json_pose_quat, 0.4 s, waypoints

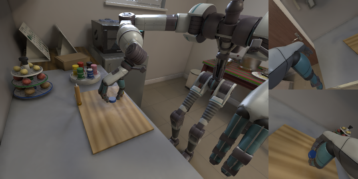R 740 -175 899, 1 1 -100, 96 -30 0, 36, tips 22 31 153, 30 87 155, 6 87 154. L 721 318 1079, 0 0 -100, -100 0 0, 119, tips 22 14 152, 30 -130 154, 6 -130 154. Base. Camera 1030 312 1311, -56 -63 -53, -78 61 10
{"right": {"position": [0.740, -0.175, 0.899], "rotation": [0.001, -0.805, -0.593, -0.004], "gripper": 0.036, "thumb": [0.022, 0.031, 0.153], "index": [0.030, 0.087, 0.155], "middle": [0.006, 0.087, 0.154]}, "left": {"position": [0.721, 0.318, 1.079], "rotation": [0.001, 0.707, -0.707, 0.000], "gripper": 0.119, "thumb": [0.022, 0.014, 0.152], "index": [0.030, -0.130, 0.154], "middle": [0.006, -0.130, 0.154]}, "base": [0.000, 0.000, 0.000]}

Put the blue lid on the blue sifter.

{"right": {"position": [0.732, -0.283, 0.919], "rotation": [0.000, -0.886, -0.463, -0.001], "gripper": 0.021, "thumb": [0.022, 0.032, 0.153], "index": [0.030, 0.086, 0.155]}, "left": {"position": [0.721, 0.318, 1.080], "rotation": [0.000, 0.707, -0.707, 0.000]}}
